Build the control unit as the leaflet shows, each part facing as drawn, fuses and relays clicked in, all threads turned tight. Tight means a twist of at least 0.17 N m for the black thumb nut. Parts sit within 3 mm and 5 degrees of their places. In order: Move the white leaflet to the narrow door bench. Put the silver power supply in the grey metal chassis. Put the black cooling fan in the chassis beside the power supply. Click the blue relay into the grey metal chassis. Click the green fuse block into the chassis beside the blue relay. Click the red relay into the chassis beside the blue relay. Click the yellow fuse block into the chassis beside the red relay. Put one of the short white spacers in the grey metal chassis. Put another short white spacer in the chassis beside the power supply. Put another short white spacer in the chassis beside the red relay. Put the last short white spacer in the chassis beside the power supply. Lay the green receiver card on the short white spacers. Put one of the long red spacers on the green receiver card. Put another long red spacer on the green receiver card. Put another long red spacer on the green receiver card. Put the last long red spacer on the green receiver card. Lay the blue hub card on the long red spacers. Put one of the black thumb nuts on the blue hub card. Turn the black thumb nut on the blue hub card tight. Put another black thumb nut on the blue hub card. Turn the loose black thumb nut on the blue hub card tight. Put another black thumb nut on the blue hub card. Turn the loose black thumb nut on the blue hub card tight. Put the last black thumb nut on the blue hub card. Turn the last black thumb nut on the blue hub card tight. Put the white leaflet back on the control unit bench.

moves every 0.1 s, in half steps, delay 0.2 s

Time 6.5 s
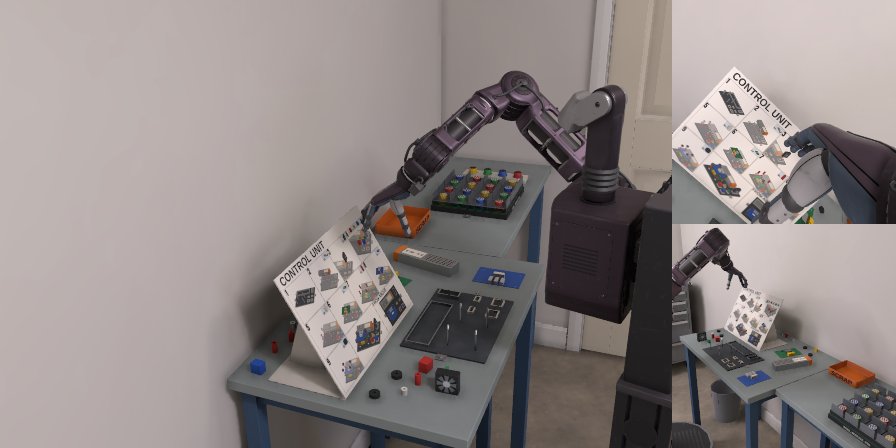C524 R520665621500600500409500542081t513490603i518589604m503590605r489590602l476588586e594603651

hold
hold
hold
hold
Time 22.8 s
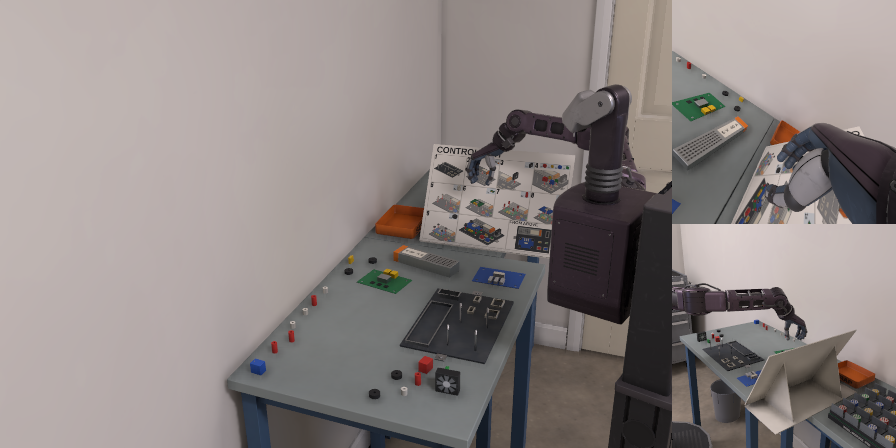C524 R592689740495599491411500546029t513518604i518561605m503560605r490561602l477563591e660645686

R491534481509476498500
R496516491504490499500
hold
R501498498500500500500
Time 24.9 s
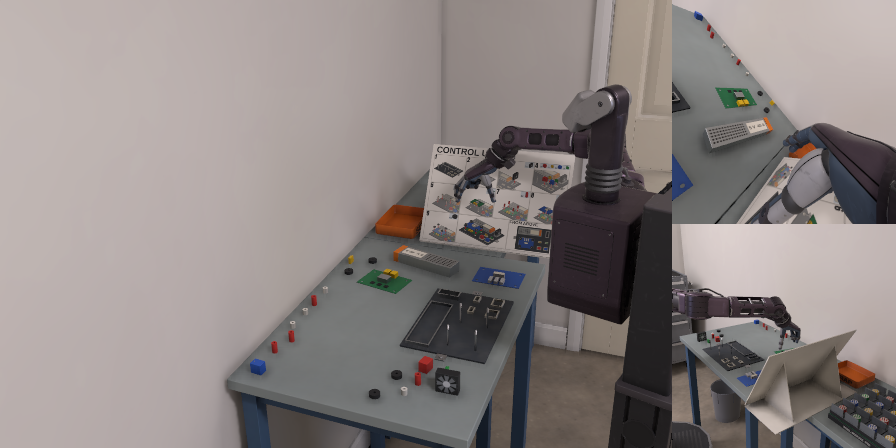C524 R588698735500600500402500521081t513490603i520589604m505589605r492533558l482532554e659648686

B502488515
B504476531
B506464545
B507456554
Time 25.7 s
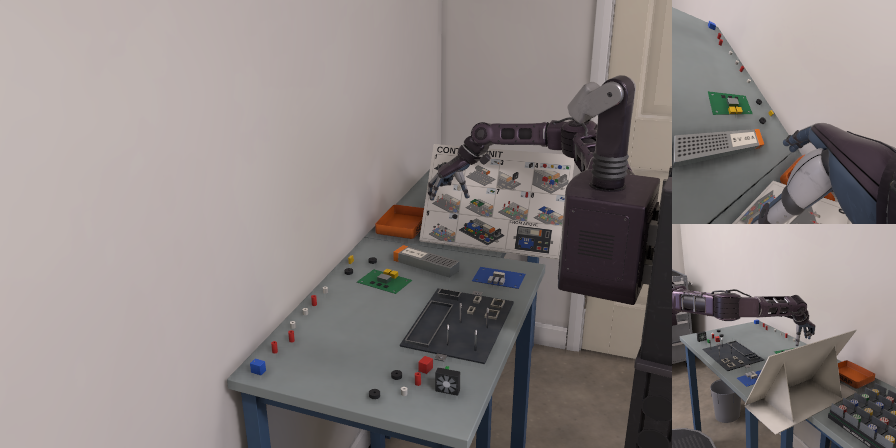C524 R569699744500600500400500503081t513489603i520589604m505589605r492534555l482533550e648649707

B502490512
hold
hold
hold
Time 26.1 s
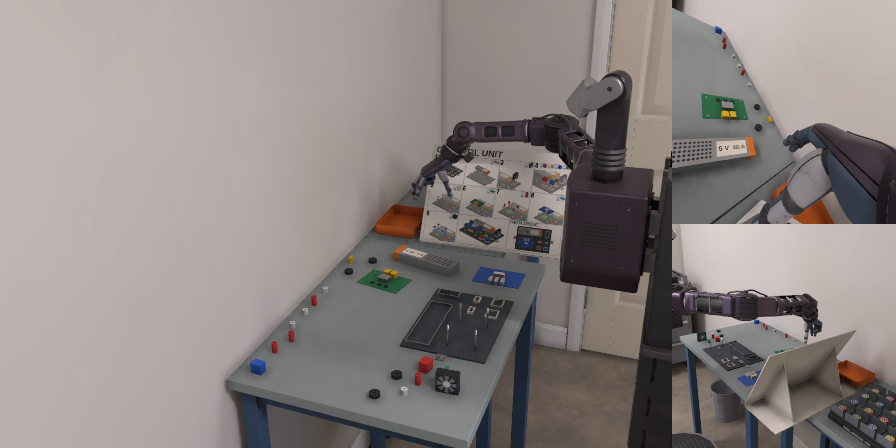C524 R560699747500600500400500496081t513489603i520589604m505589605r492534555l482533550e641648718

hold
hold
hold
hold
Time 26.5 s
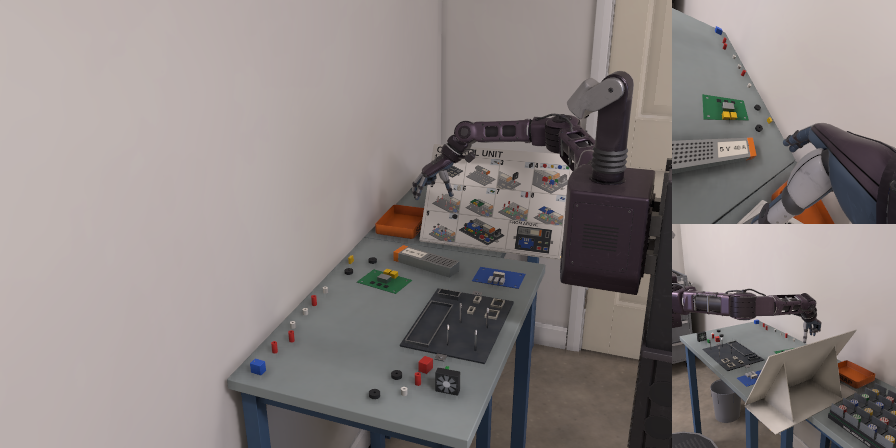C524 R560698746500600500400500496081t513489603i520589604m505589605r492534555l482533550e641648717

hold
hold
hold
R496512484500492500500t500509501i500492501m500490500
R490528470500478500500
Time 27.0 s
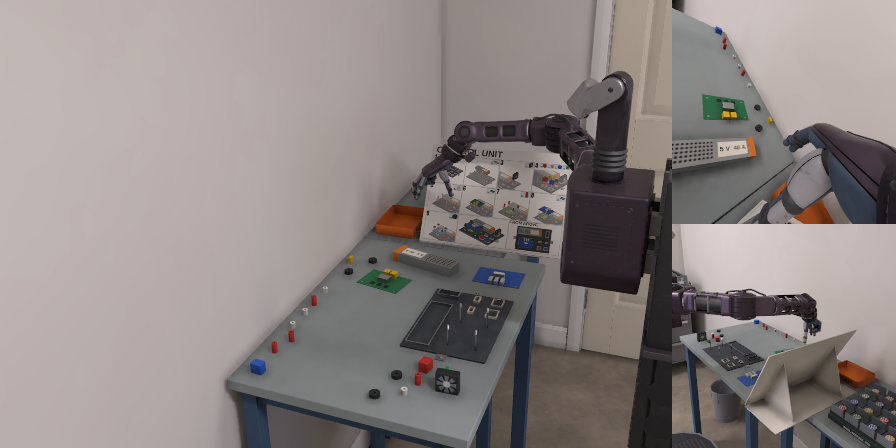C524 R560698746500600500400500496081t513489603i520589604m505589605r492534555l482533550e641648717

R483548450500456500500t500508501i500493501m500495500
R476564435500438500500i500499500m500499500
R474574429500426500500t500508501i500496500m500497500r500500499l500500499
R474576429500422500500t500503500i500499500m500498500r499500500
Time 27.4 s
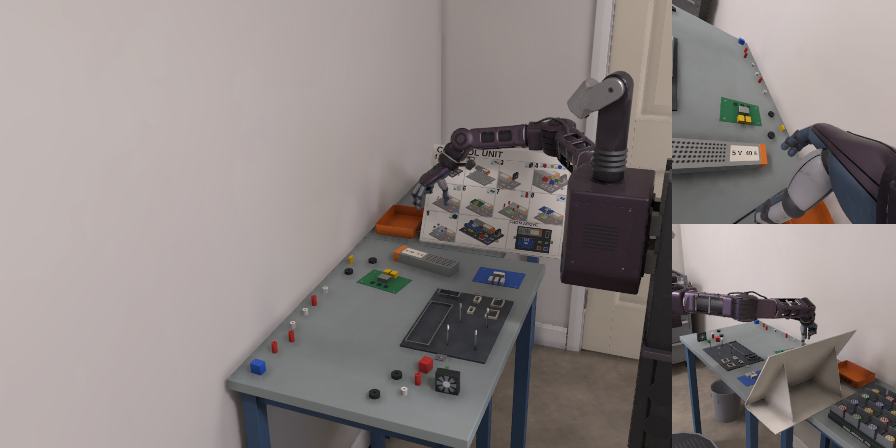C524 R558705740500600500403500476069t513499604i520580606m505581605r492534555l482533550e639651718

R478570438500430500500t500508500i500497500m500496500r500500499l500500499
R483562450500444500500t500497500i500501500m501500500r500500501l500500501e438532485
R489548466500462500500t500496500i500500499m500501500l500500501
R495534480500478500500i500501500m500501500
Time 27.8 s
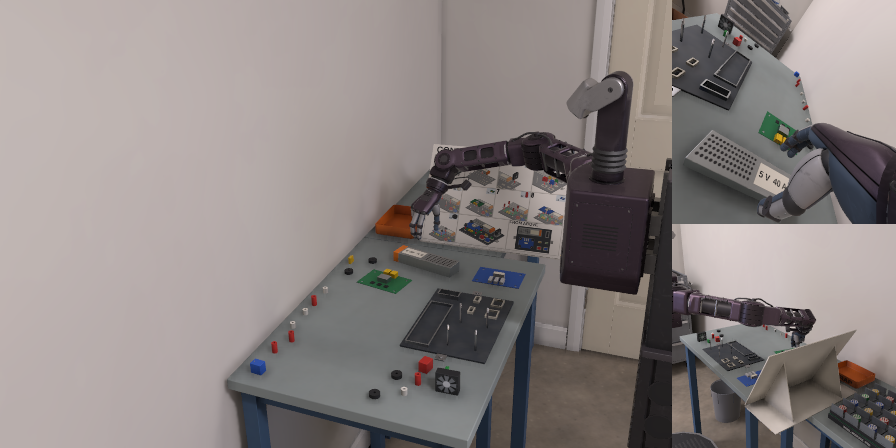C524 R553720727500600500426500433060t513505605i520578606m505578605r492534555l482533549e627659716

R501518490500490500500
hold
hold
hold
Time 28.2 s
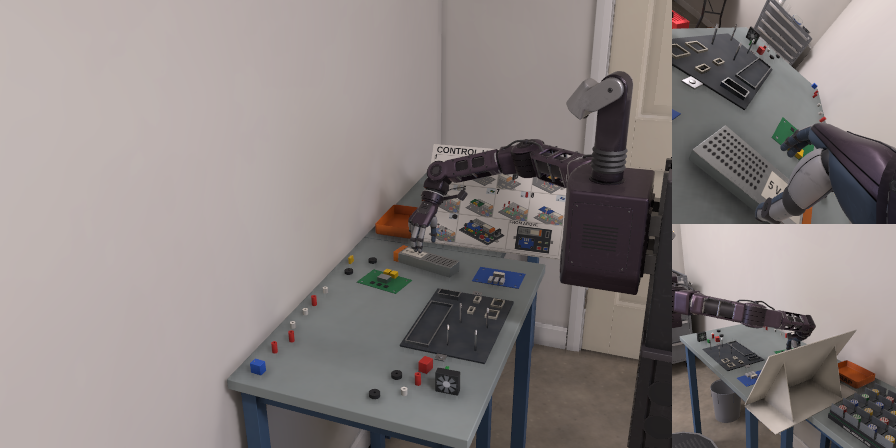C524 R552726724500600500436500423066t513500605i520579605m505579605r492534556l482533550e620663714

R499506498
R499514498
R499526496502498501500
R501534498
R501538498
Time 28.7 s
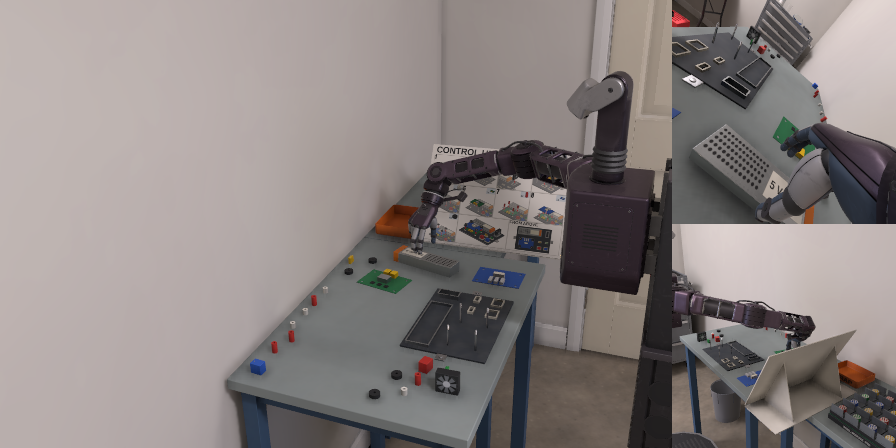C524 R552728723500600500436500423066t513500605i520579606m505579605r492534556l482533550e619664713

R501536498
R501528496
R501518496
hold
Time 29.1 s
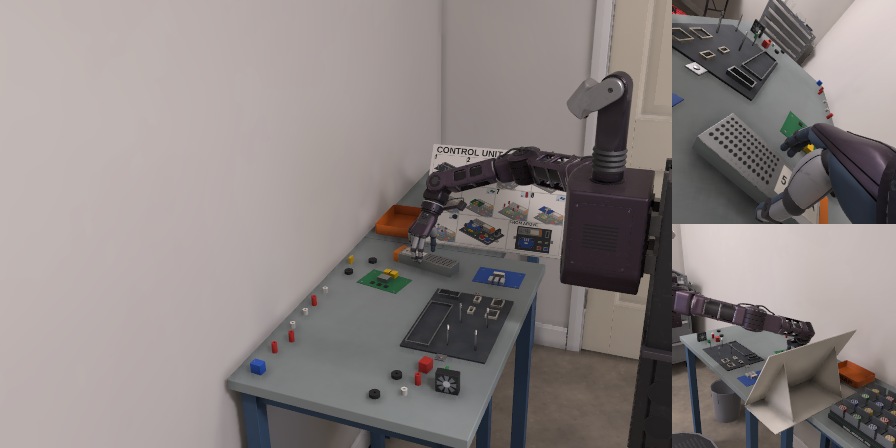C524 R552735723500600500437500422066t513500605i520579606m505579605r492534556l482533550e617668712

R501502498
hold
R501498498
hold
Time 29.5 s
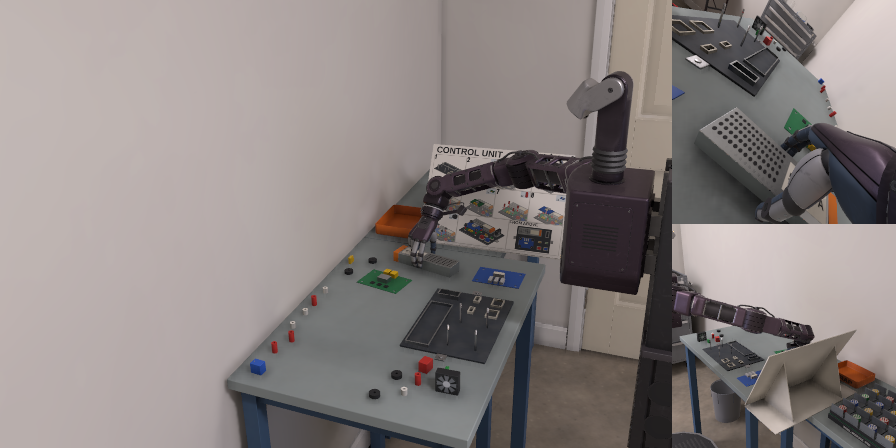C524 R552737723500600501437500422066t513500605i520579606m505579605r492534556l482533550e617669711

Rt500503500i500496500m500495500
hold
Ri500496500m500495500
Rt500503500i500496500m500495500
Ri500496500m500495500
Rt500503500i500496500m500495500
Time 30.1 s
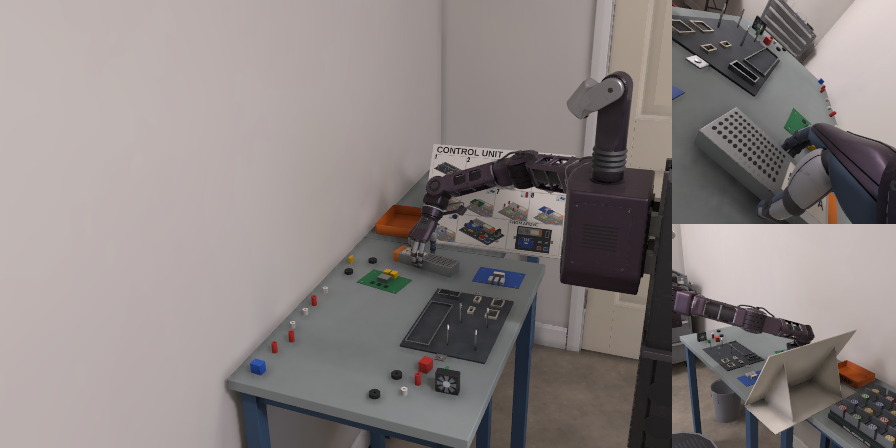C524 R551737723500600501437500422059t513503605i520575606m505574605r492534556l482533550e617670711

Rt500503500i500496500m500495500
Ri500496500m500501500
Rt500503500i500495500m500501500
Rt500499500i500501500m500499500
Rt501516498i500493499m500490498r500500499l501500499
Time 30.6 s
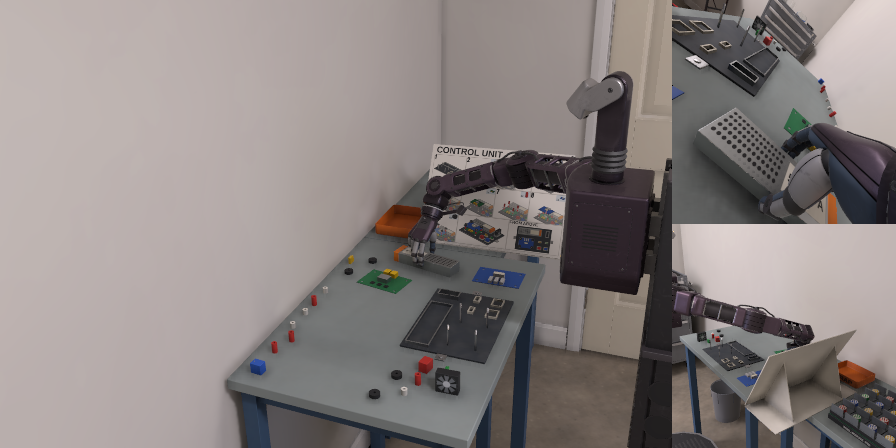C524 R551737723500600501437500422051t513506605i520569606m505570605r492534556l482533550e617670711

Rt502533493i499484497m500482495r500500497l501500498
Rt504544486i498477495m499478493
Rt503542486l500500498
R501488496t504544484i498475494m499476492r500500498l500500498
R500472494500504500500r500500498
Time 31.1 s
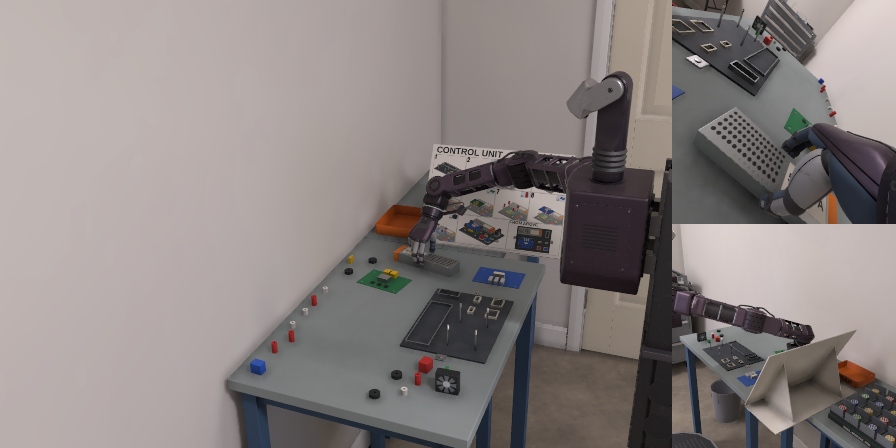C524 R552737723500600501437500422046t513509605i520568605m505568605r492534553l483533549e617670711

R497454474500514500500r500500498l501500498
R494442438502528501500e558446524
R493444403502540501500i498476494r500500498l500500498e562440523
R493460382500550500500e550444516
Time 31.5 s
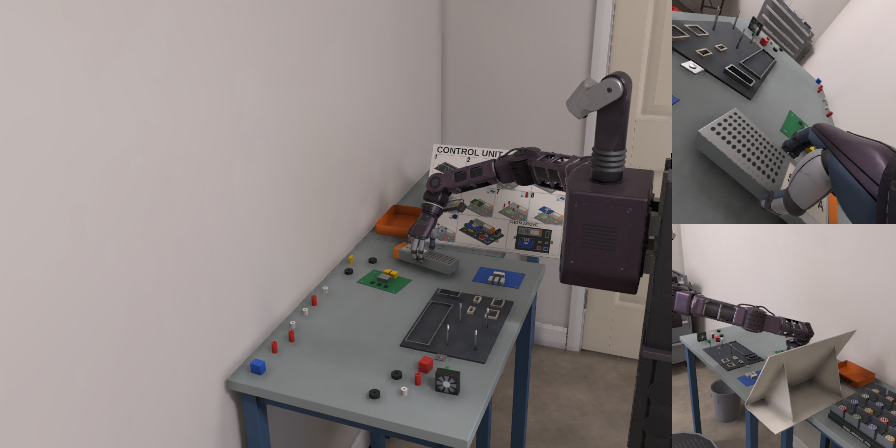C524 R551734722500600501434501425045t513509605i520567605m505567605r492534551l482533547e620667713

R492476379498552501500e523448508
R490484392498548501500r500501498l500501498e498454501
R493486405498544501500e488470499
R495490412498542499500e486498498
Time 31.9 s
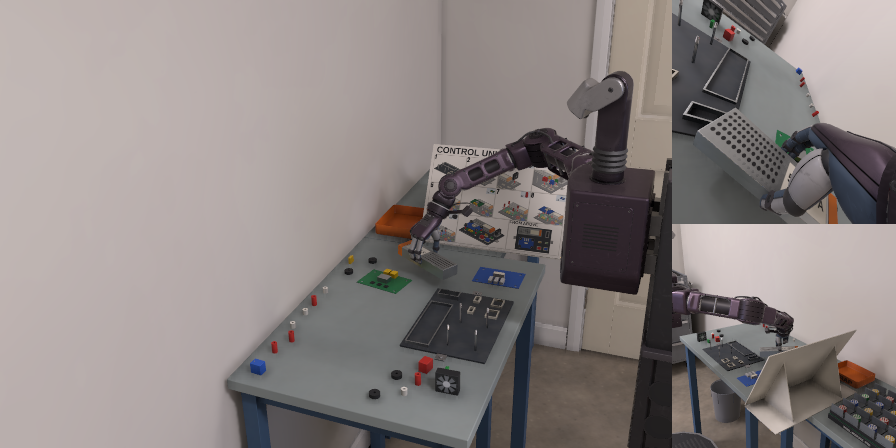C524 R550726702501600502414502448045t513509605i520567605m505567605r492534549l482533545e629655716

R493490411498544499500e480518497
R492490409499548502500r499501499l500501500
R488486399499552502500
R488486385499560502500
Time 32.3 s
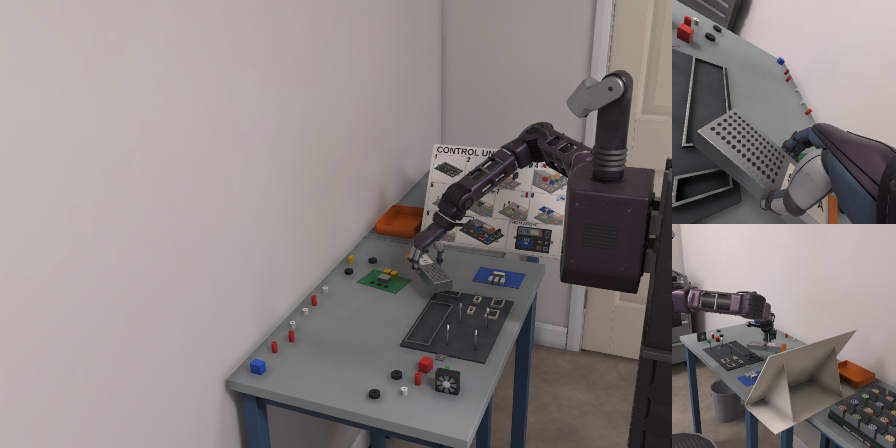C524 R549725684502600501403502475045t513509605i520567605m505567605r492534548l482534543e626653716

R487488374499562502500e385536450
R487496374499558502500e369518433
R488506385499550502500e367500418
R494524409500538500500e387484419
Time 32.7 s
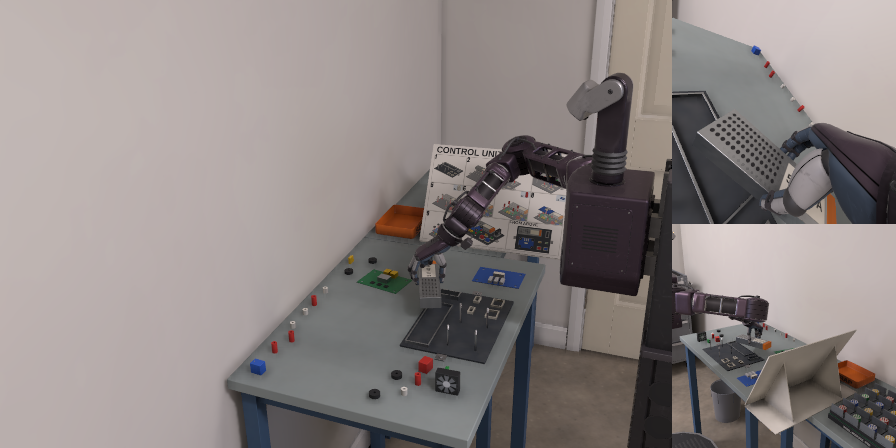C524 R546723663501600501401501513045t513509605i520567605m505567605r491535547l482535543e611660710

R498534439500526500500e414476427
R500536471500514500500e449476453
R500528492500506500500e474488472
Re491492489
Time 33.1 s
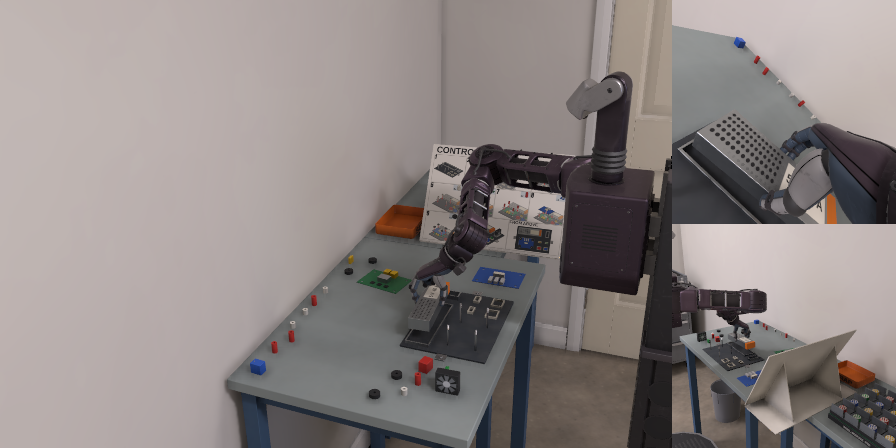C524 R545727644500600500408500539045t513509605i520567605m505567605r491535547l482535543e588659695

hold
R501496498
hold
hold
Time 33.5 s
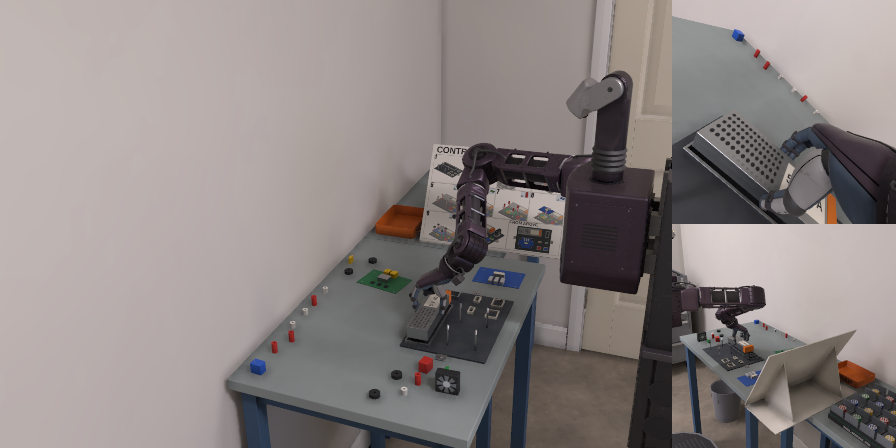C524 R545731643500600500409500542045t513509605i520567605m505567605r491535547l482535543e584657691

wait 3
R502502499501500498500e498494499
R504508501499502496500e497492497
R504510501499502496500
R501508498e492488492
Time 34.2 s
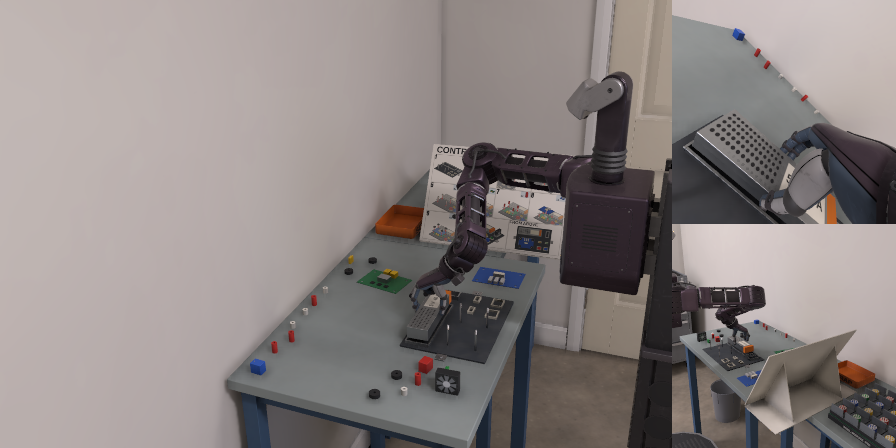C524 R545732643501600500409501542045t513509605i520567605m505567605r491535547l482535543e584657691

R499506496501500498500
R497500495
R497498495
R495498496
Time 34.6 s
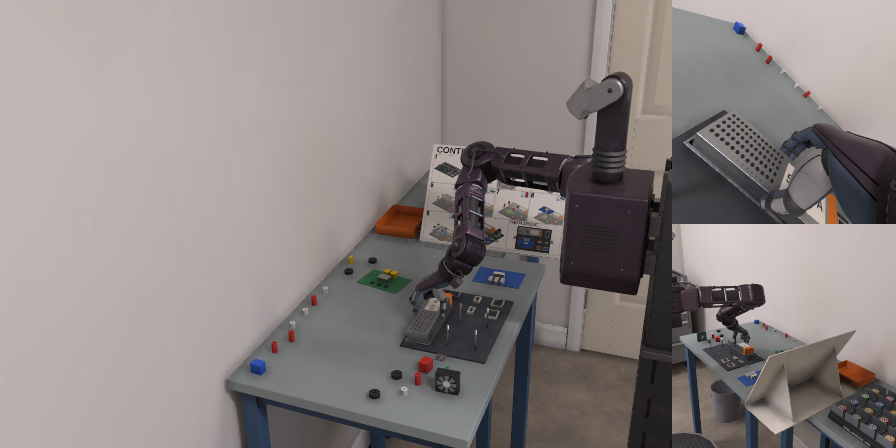C524 R545734644503600500410503543045t513509605i520567605m505567605r491535547l482535543e583655690

R499500498499500502500
R501502498500500506500
R504506499500500508500
R504508499500500506500
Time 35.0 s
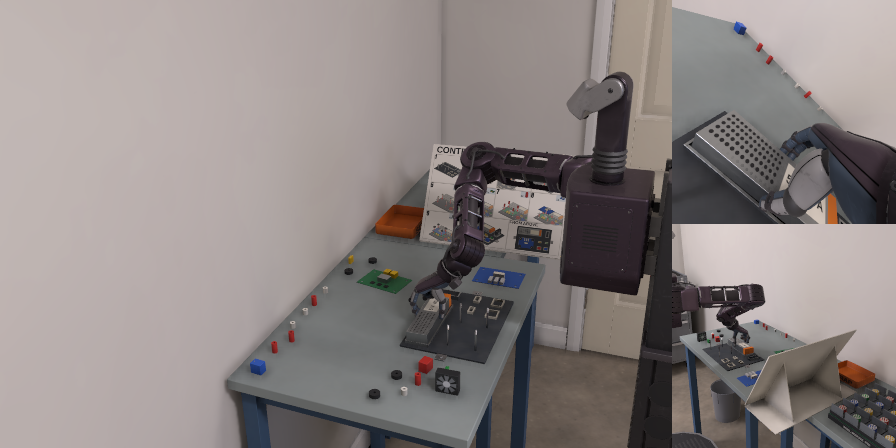C524 R544734643503600500409503542045t513508605i520566605m505566605r491535547l482535543e583656689

hold
R502502499
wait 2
R501498498
hold
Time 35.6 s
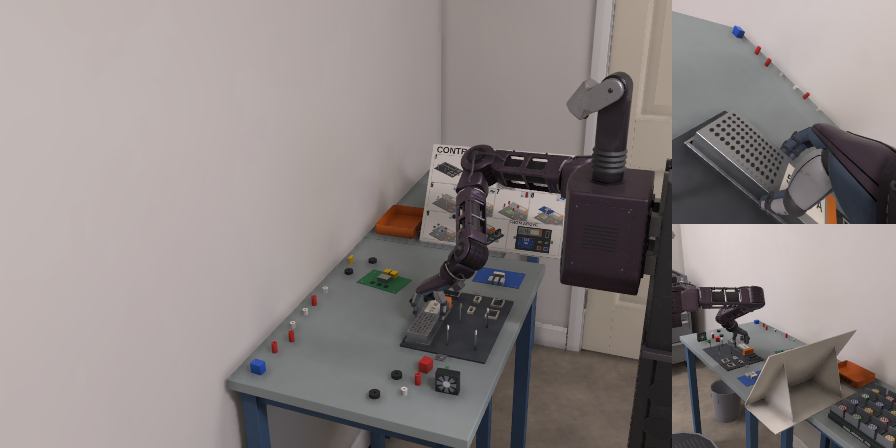C524 R545735643499600500409499542045t513508605i520567605m505567605r491535547l482535543e583658690

hold
R501498498
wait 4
R501500498t502533492i498483497m500484496r500501500
R502502499t500510499i499495499m500495499r500501500
R502504499t500499500i500501500m500501500r500499500
Rt500497500i500503500m500503500r500499500
Rt500495499i500505500m500505500
Rt500489499i500513500m500513500r500499503l500500502
Rt500494500i500510500m500511500l500498504
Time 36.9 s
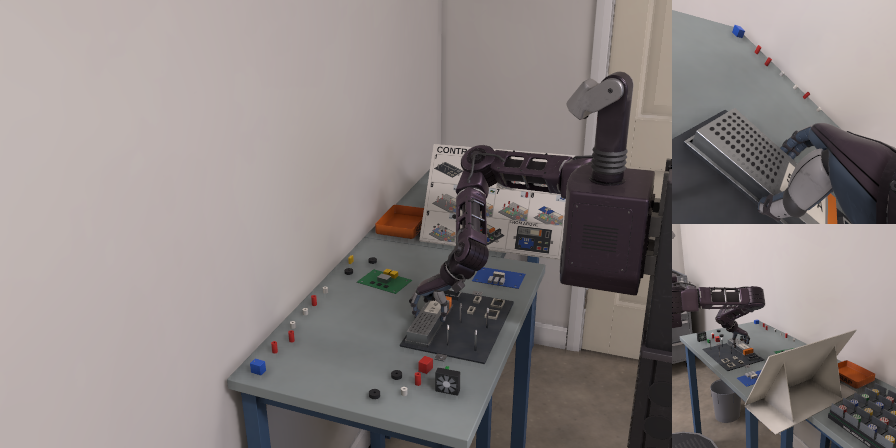C524 R545736643499600500409499542052t513505605i520569605m506569605r491535547l482535543e583658690

Rt500498500i500503500m500504500r500499506l500499503
Rt500503500m500498500l501499504
Rl501499503
Rr500500502
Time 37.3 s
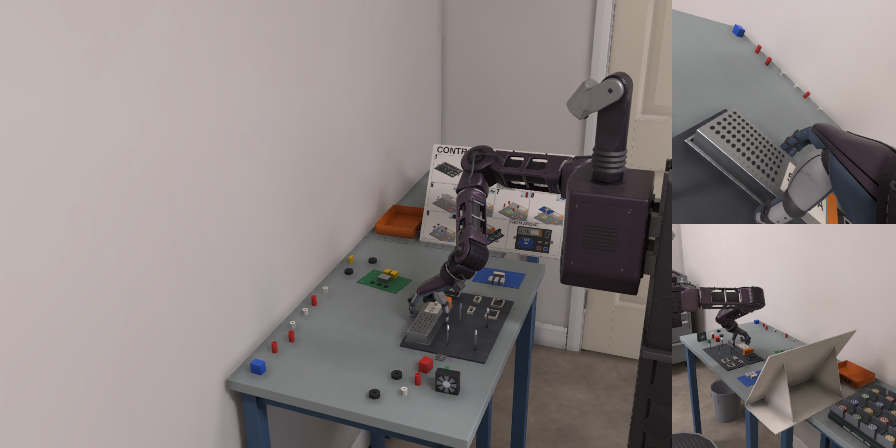C524 R545736643499600500409500542067t513499604i520579605m506579605r492533552l481534547e583658690

Rl500500501
R501494498l500500501
R499474496500498500500
R500452485500490500500
R501438452500468500500e484426477
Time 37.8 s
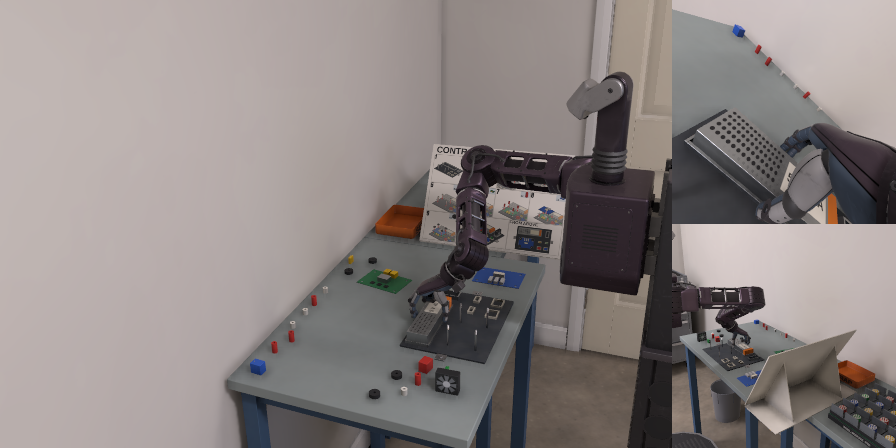C524 R545736643499600500409500542064t513501604i520577605m506577605r492533555l482533549e583658690

R502436416500446500500e475418464
R503450389502428501500e472446457
R505466383500420500500e480482468
R505478383500414500500e483506479
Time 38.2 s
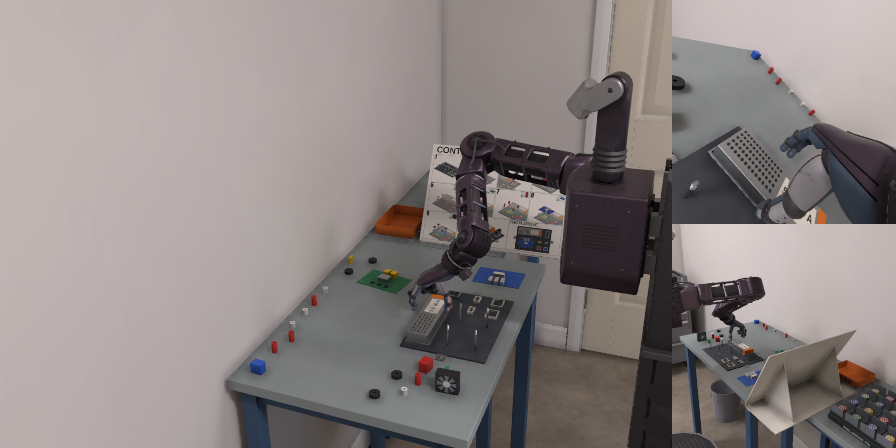C524 R545725635499600499403499524064t513501604i520577605m506577605r492533555l482533550e581646687

R502480387500414500500e481506472
R502482387500414500500e475488456
R503484385500414500500e470466436
R504486381500414500500e469468425
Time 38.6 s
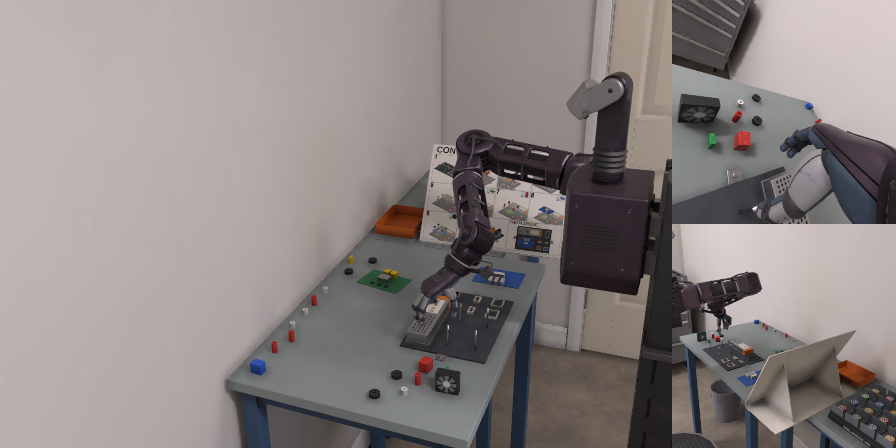C524 R546720613500600500405500468064t513501604i520577605m506577605r492533555l482533550e577645680

R503490383500420500500e470486421
R501500397498434499500e473508426
R500510415498450499500e477524440
R500522446498468499500e485536465
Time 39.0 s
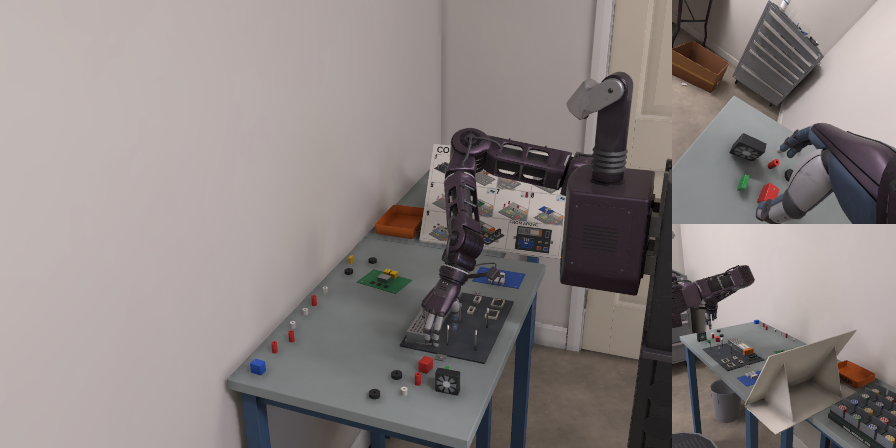C524 R547717590500600501438501422064t513501604i520577605m506577605r492533555l482533550e571640666

R502524471499480502500e491542487
R501516490
hold
hold
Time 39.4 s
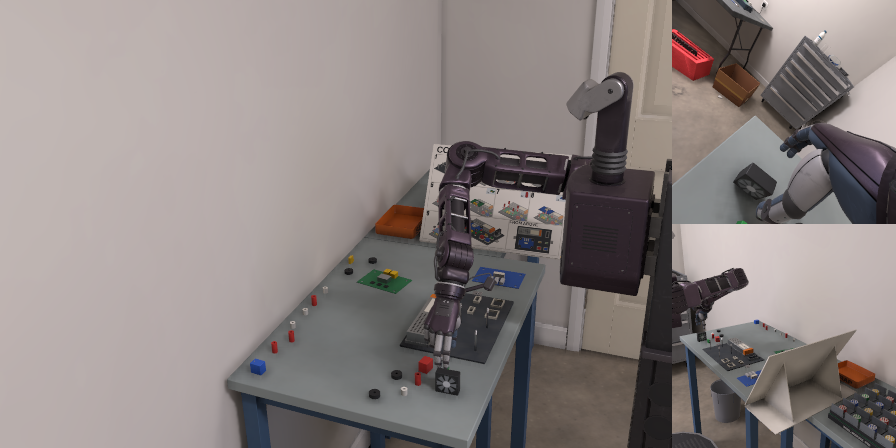C524 R547720578500600500460500408064t513501604i520577605m506577605r492533555l482533550e567645658

R502500499
hold
Rt500509500i500493500m500493500
Rt500514500i500488500m500488500
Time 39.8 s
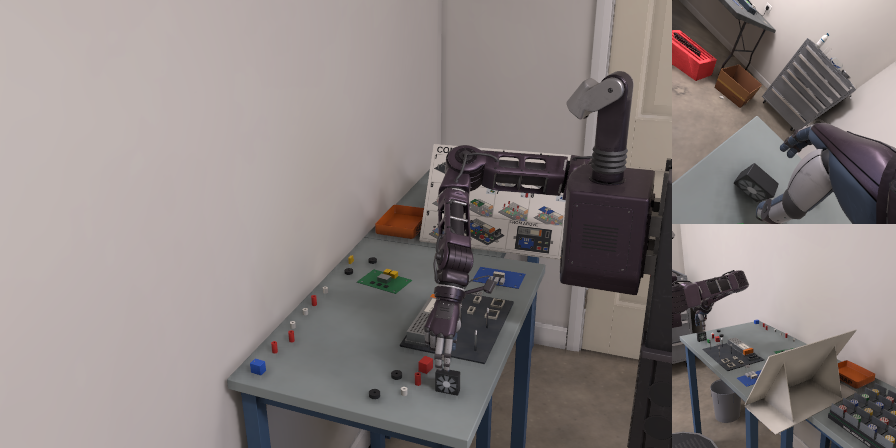C524 R547721578499600500461500408064t513501604i520577605m506577605r492533555l482533550e567647658

Rt500513500i500489500m500488500
Rt500505500i500498500m500498500
Rt501519497i499492499m500492498r500501499l500500499
Rt500504500i500496500m500496499r500501500l501500500
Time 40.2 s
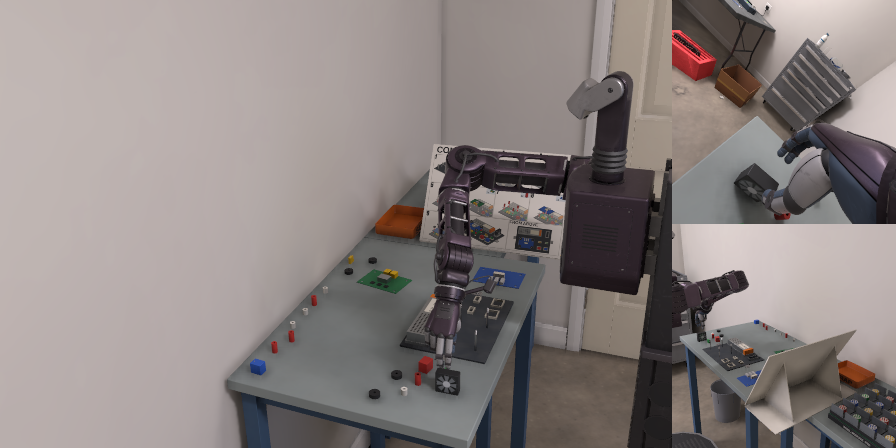C524 R547721578499600500461500408040t513514604i520566605m506566605r492533555l482533550e567647658

Rt501518496i499487498m499487497r500500499l500500499
Rt499493501i500501500m500501501r500500501l500500501
R501502498
R501510498t499489502i501505501r500500501
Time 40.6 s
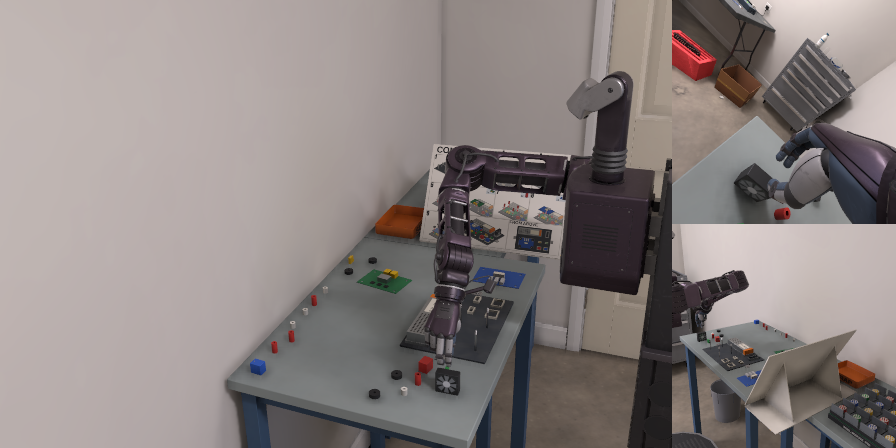C524 R547721578499600500461500408018t514527602i519557604m505557603r492534554l482533549e567647658

R501520498e499530504
R501534498501498498500e500550508
R501544498
R501550498e504570507
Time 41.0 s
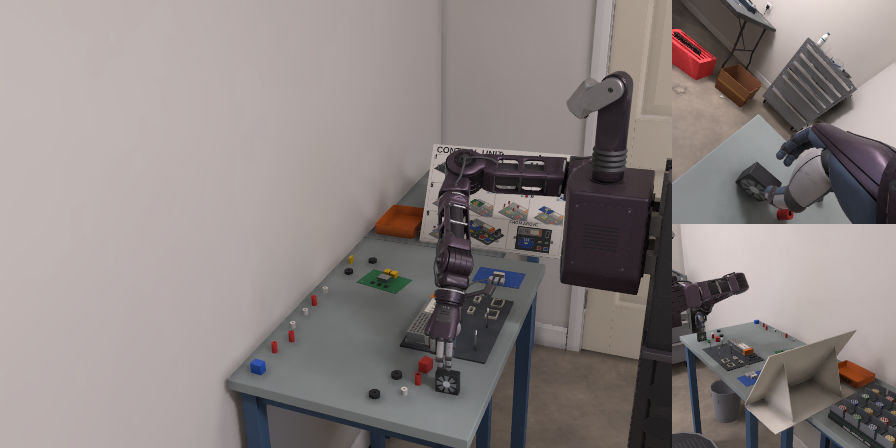C524 R547724578500600500461500408033t512517604i520563605m505563605r492534555l482533550e567649658

R501546498e509574513
R500536500e509560511
R500524500e507534506
Re505518505
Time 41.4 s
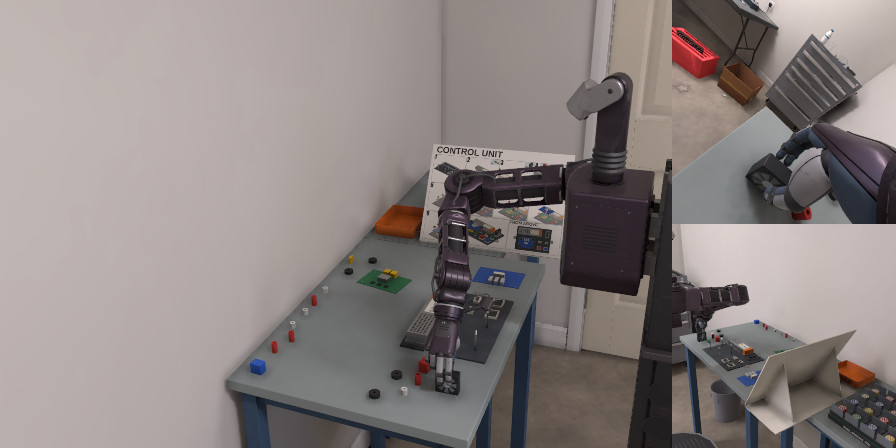C524 R547733578501600500462501408034t512516604i520562605m505563605r492534555l482533550e568662659

hold
hold
hold
Rt500506500i500495500m500495500
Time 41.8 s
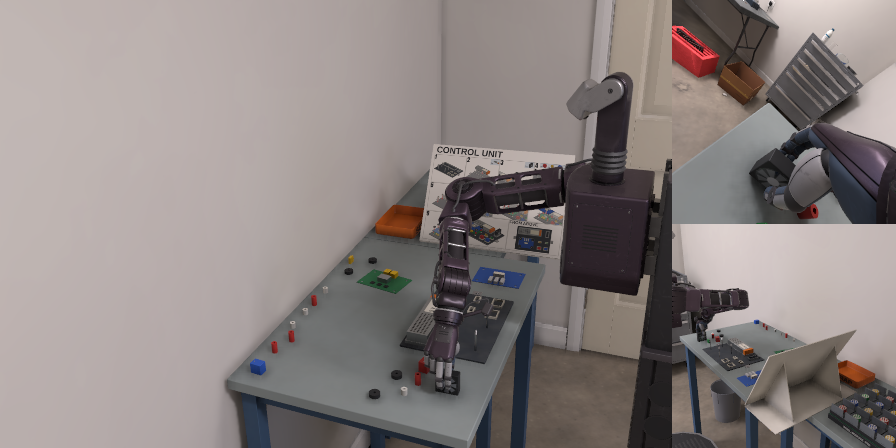C524 R546735578500600500462500408034t512516604i520562605m505563605r492534555l482533550e569667660

hold
Ri500495500m500495500
Rt500505500i500495500m500495500
Rt500504500i500495500m500495500
Rt500504500i500494500m500495500
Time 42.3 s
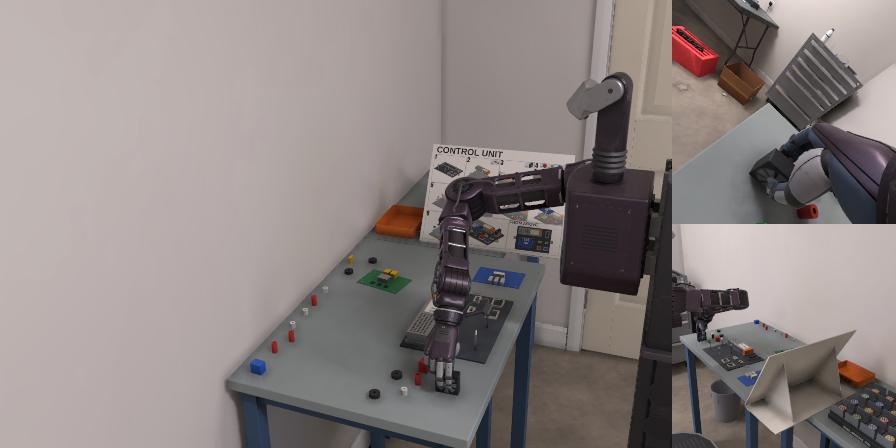C524 R547735578500600500462500408023t512522604i520557605m505557605r492534555l482533550e569667660

Rt500499500m500495500
Rt501505499i499498499m500498499
Rt501513496i499496498m500496498r500500498l501500498
Rt502520494i499494498m499495497
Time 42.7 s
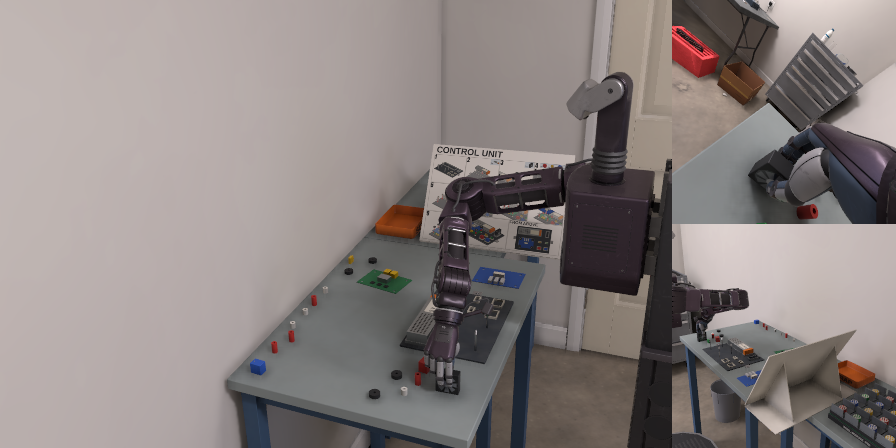C524 R547735578500600500462500408018t512522605i521552606m506553606r492534555l482533550e569667660

R502496499t502517494i499493498m499494497r500500497
R501478502t502516495i498491498m499492497l501500498e502496509
R498460514i498490497r500500498e509498529
R493450554t501515495r500500498l500500498e522500564
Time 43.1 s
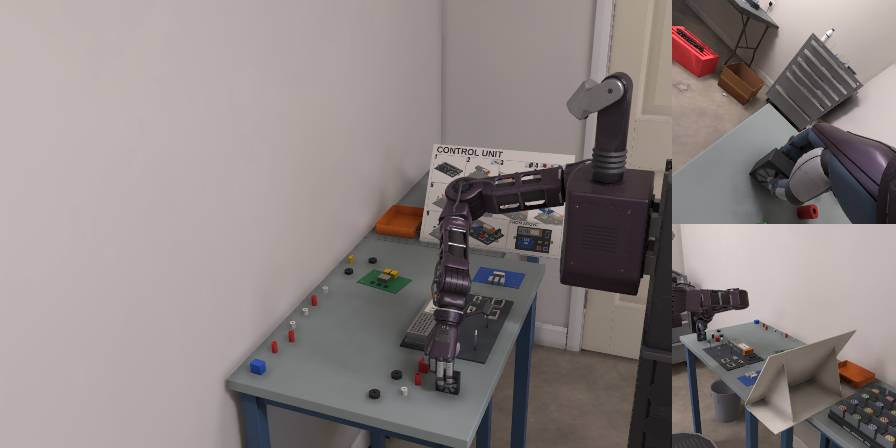C524 R547734578500600500462500408015t513526604i520554606m505554605r492534553l483533548e569667660

R489452594500502500500
R485462622i499491497r500500498l500500498
R484476633
R488486636501502498500r500500498l500501498
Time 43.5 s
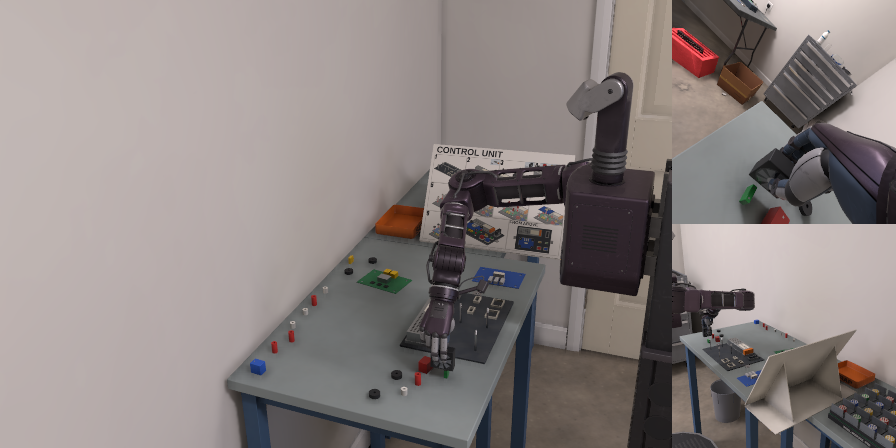C524 R545725590500600500461500408015t512526604i520553606m505553605r492534551l482533546e572666671

R494488637
R504490638500502500500
R513490636r500501499l500501499
R525490635502502501500e591492575
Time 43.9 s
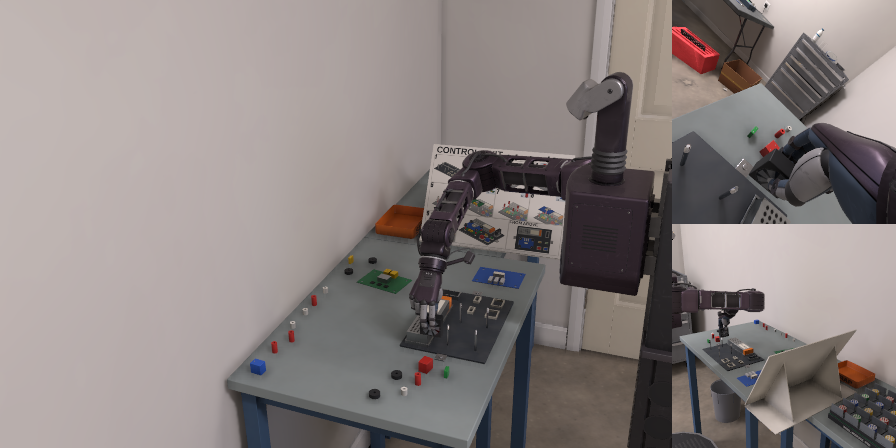C524 R542722618500600500460500408015t512525604i520553606m505553605r492534549l482534544e584661690

R536488632e597488568
R548490629502502499500e605490562
R553492624r499501499e606496552
R557496619501502498500e605500541
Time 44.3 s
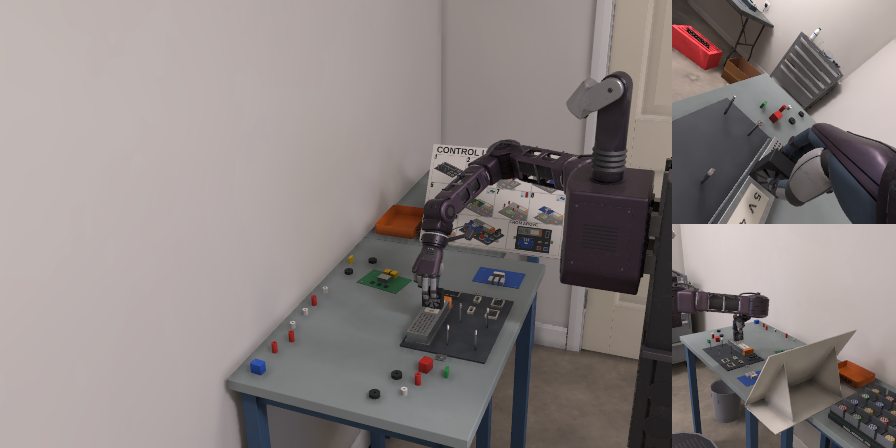C524 R548720645500600500459500409015t512525604i520553606m505553605r492534548l482535543e602660706

R554504612e597504531
R546522591e576510519
R534536565e551514510
R518540534502500501500e522510504
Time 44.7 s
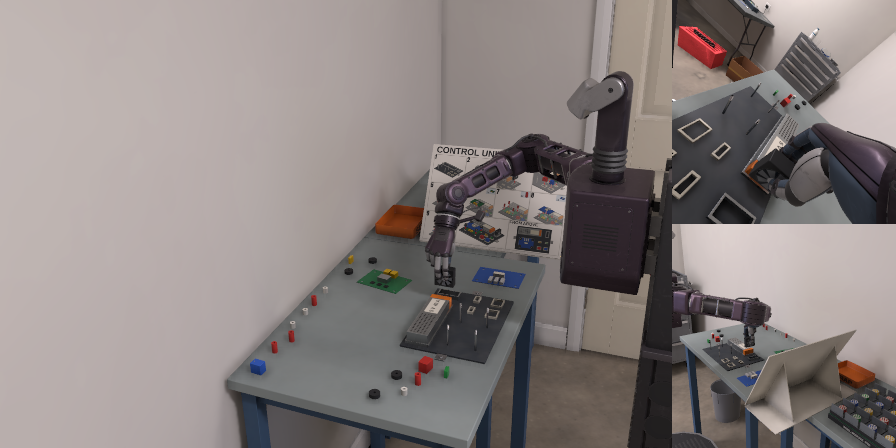C524 R559720669500600500458500409015t512525604i520553606m505553605r491535547l482535543e623660715

R507536512e508514500
R500520500e498506499
Re496502499
hold
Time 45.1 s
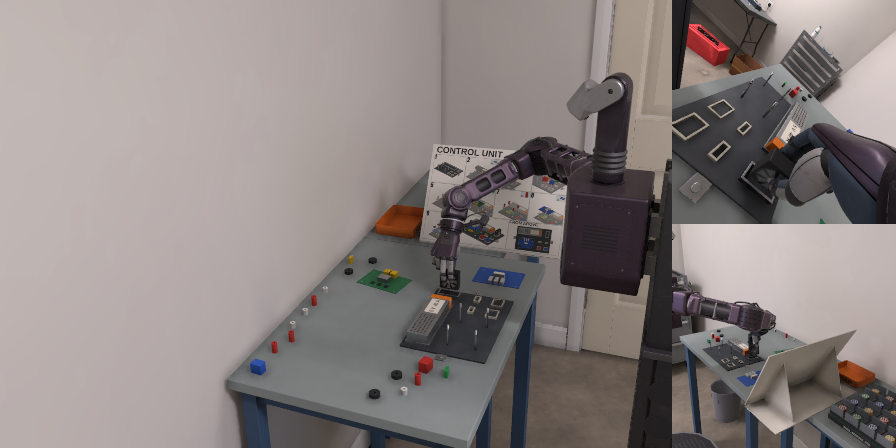C524 R562728676500600500458500409015t512525604i520553606m505553605r491535547l482535543e629662716

R501498498
hold
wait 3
R499504496506502500500
R498510493513502499500
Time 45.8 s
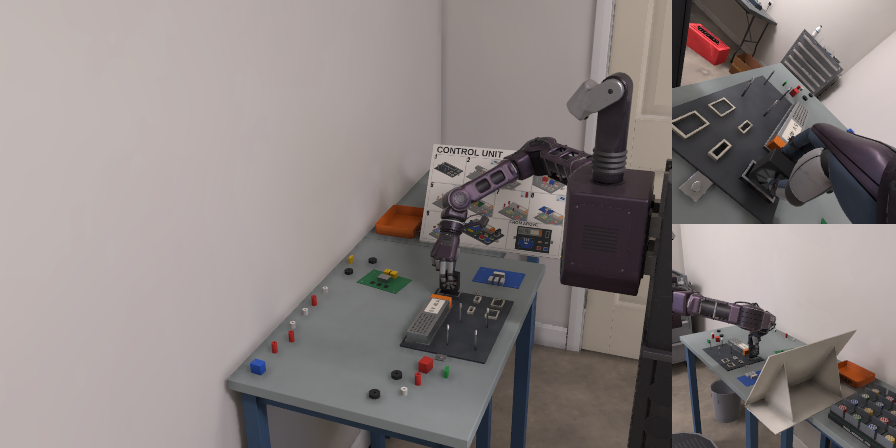C524 R562728676500600500458500409015t512525604i520553606m505553605r491535547l482535543e629663716

R498512493513502499500
R500510494508500500500
R502506494504500499500
R502504494
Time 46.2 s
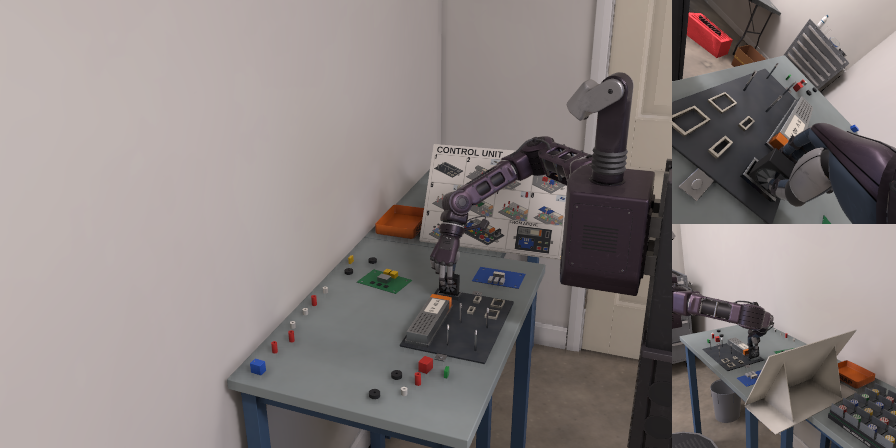C524 R561730675500600507457506410015t512525604i520553606m505553605r491535547l482535543e627662716

R502502492
R502502492
R501502496494500500500
R501504502487500501500
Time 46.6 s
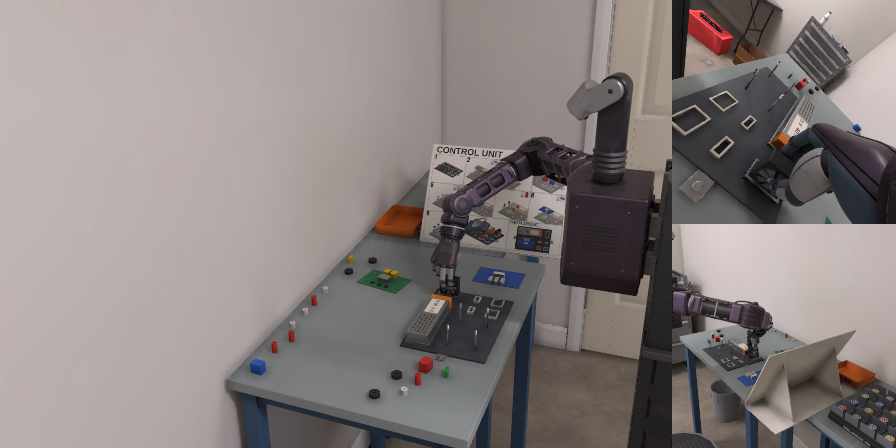C524 R562731674501600508457508410015t512525604i520553606m505553605r491535547l482535543e626662716

R500508506485500502500
R500512506485500502500
R499510504
R499506502
